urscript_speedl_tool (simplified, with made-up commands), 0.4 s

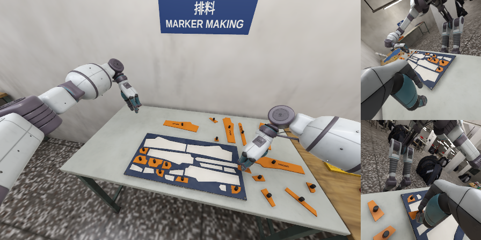R 295 514 302, -6 100 -3, -86 -7 -50, 1, tips 21 42 153, 24 72 155, 9 55 81. L -286 429 635, 5 100 -5, -80 7 60, 13, tips 21 -35 154, 23 -81 155, 9 -54 92. Base. Camera 603, 0 63 78, 100 0 0

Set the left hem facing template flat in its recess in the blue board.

right: speedl(in_tool([-0.092, 0.057, 0.083, 0.00, 0.01, -0.38]), a=5)
right: rq_move(255)
right: set_thumb([0.000, 0.000, 0.000])
right: set_index([0.000, 0.000, 0.000])
right: set_middle([0.000, 0.000, 0.000])
left: speedl(in_tool([0.000, 0.000, 0.000, 0.00, 0.00, 0.00]), a=5)
left: rq_move(228)
left: set_thumb([0.000, 0.000, 0.000])
left: set_index([0.000, 0.000, 0.000])
left: set_middle([0.000, 0.000, 0.000])
set_base([0.000, 0.000, 0.000])
